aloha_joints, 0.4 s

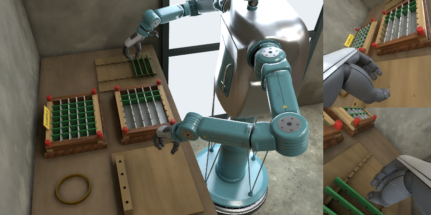R joints 37 57 -37 107 45 -64 30, 517 -313 97, 0 0 -100, 99 15 0, 13, tips 15 33 125, 21 61 125, 4 61 125. L joints 87 86 -97 119 90 -39 -14, 413 333 138, 0 0 -100, -74 68 0, 33, tips 15 -23 124, 21 -71 125, 4 -71 126. Torso joints 319. Base. Camera 507 1091 1065, -7 -72 -69, -100 10 0
[1.512, 1.509, -1.689, 2.073, 1.572, -0.688, -0.247, 0.35, 0.015, -0.023, 0.124, 0.021, -0.071, 0.125, 0.004, -0.071, 0.126, 0.649, 0.987, -0.649, 1.875, 0.788, -1.109, 0.517, 0.13, 0.015, 0.033, 0.125, 0.021, 0.061, 0.125, 0.004, 0.061, 0.125, 0.319, 0.000, 0.000, 0.000]

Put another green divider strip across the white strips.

[1.513, 1.509, -1.689, 2.073, 1.571, -0.689, -0.246, 0.35, 0.015, -0.023, 0.124, 0.021, -0.071, 0.125, 0.004, -0.071, 0.126, 0.600, 0.986, -0.653, 1.814, 0.764, -1.029, 0.504, 0.14, 0.015, 0.033, 0.125, 0.021, 0.061, 0.125, 0.004, 0.061, 0.125, 0.319, 0.000, 0.000, 0.000]
